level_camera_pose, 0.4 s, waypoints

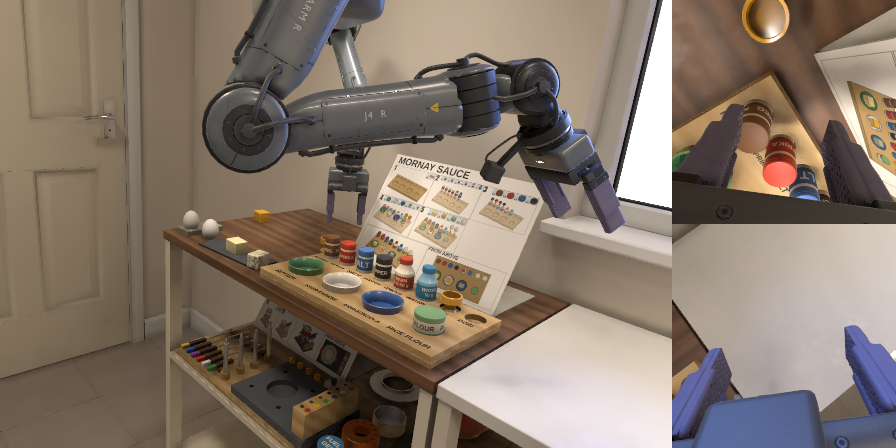R 370 158 717, 61 79 9, 26 -8 -96, 94. L 50 336 1235, 0 100 0, 100 0 5, 63. Base. Camera 453, 2 27 96, 100 -9 0
R593540429561579509526492404094 L513584559500600500600500505063 B500500500

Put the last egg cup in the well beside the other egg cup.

R593540429561579509525491404094 L504592576500600500600500505063
